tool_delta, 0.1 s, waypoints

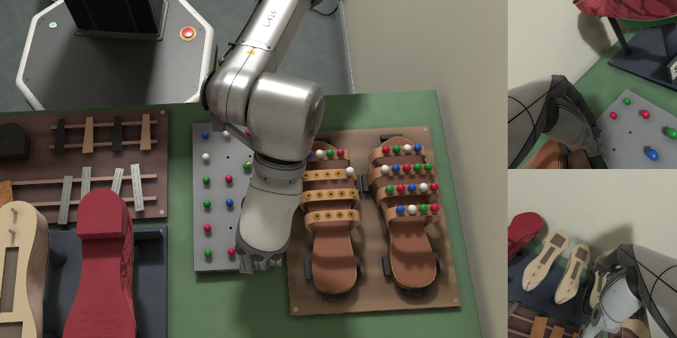R -406 538 267, 0 100 0, -9 0 -100, 104, tips 9 -10 133, 25 112 135, 7 113 135, -11 113 131. L -10 812 202, -1 100 -7, 21 7 98, 0, tips 18 -39 123, 19 -60 124, 7 -47 74, -11 -44 65. Base. Camera 839, -1 93 37, 100 2 0

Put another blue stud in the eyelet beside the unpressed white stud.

R501501501500500500500 L473532456501500500500t500495498i501504497m500500498r500499499 B500500500
